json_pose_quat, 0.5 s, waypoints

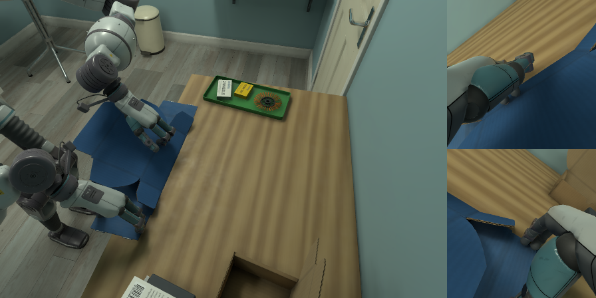R 625 -219 821, 1 1 -100, 100 -3 1, 101, tips 20 -3 153, 30 118 154, 6 120 153. L 603 50 840, 0 1 -100, -100 3 0, 0, tips 83 -118 98, 33 -101 130, 7 -102 133. Base. Camera 972 -471 1529, -14 61 -78, 97 23 0
{"right": {"position": [0.625, -0.219, 0.821], "rotation": [0.001, 0.716, 0.698, 0.006], "gripper": 0.101, "thumb": [0.020, -0.003, 0.153], "index": [0.030, 0.118, 0.154], "middle": [0.006, 0.120, 0.153]}, "left": {"position": [0.603, 0.050, 0.840], "rotation": [0.002, -0.696, 0.718, 0.005], "gripper": 0.000, "thumb": [0.083, -0.118, 0.098], "index": [0.033, -0.101, 0.130], "middle": [0.007, -0.102, 0.133]}, "base": [0.000, 0.000, 0.000]}

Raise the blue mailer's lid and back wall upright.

{"right": {"position": [0.624, -0.220, 0.805], "rotation": [0.000, 0.718, 0.696, 0.007], "gripper": 0.098, "thumb": [0.022, -0.001, 0.153], "index": [0.030, 0.117, 0.154], "middle": [0.006, 0.117, 0.154]}, "left": {"position": [0.600, 0.050, 0.816], "rotation": [-0.024, -0.695, 0.718, 0.028], "thumb": [0.083, -0.118, 0.099], "middle": [0.007, -0.112, 0.144]}}
